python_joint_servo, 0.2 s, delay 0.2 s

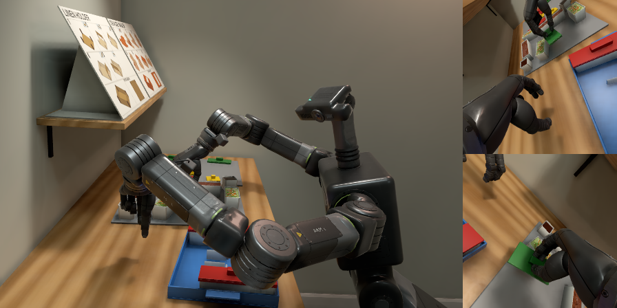R joints 123 21 -83 97 77 -82 59, 553 14 952, -1 0 -100, 94 33 0, 11, tips 15 29 125, 23 55 126, 6 55 125, -10 43 56, -22 42 51. L joints 111 51 -68 73 112 -90 -42, 586 285 952, 0 0 -100, -34 94 0, 52, tips 15 -13 124, 23 -80 126, 6 -80 125, -10 -40 66, -22 -39 59. Torso joints 123. Base. Camera 306 1130 1365, 10 -96 -25, -99 -12 7
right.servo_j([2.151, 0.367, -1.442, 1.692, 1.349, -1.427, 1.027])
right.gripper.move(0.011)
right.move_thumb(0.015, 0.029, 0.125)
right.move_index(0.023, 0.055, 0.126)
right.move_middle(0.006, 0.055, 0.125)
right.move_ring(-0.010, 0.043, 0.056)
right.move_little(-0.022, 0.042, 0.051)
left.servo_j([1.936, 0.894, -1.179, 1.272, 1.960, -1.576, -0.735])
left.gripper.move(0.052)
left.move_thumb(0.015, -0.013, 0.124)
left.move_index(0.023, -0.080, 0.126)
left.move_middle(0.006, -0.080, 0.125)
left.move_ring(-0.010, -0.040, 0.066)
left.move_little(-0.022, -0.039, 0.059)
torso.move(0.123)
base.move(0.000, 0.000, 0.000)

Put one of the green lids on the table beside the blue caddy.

right.servo_j([2.150, 0.058, -1.472, 1.358, 1.322, -1.374, 0.992])
right.gripper.move(0.000)
right.move_thumb(0.016, 0.051, 0.118)
right.move_index(0.021, 0.046, 0.122)
right.move_middle(0.005, 0.043, 0.119)
right.move_ring(-0.011, 0.042, 0.056)
right.move_little(-0.021, 0.041, 0.052)
left.servo_j([1.934, 0.898, -1.179, 1.278, 1.959, -1.571, -0.736])
left.move_ring(-0.010, -0.040, 0.065)
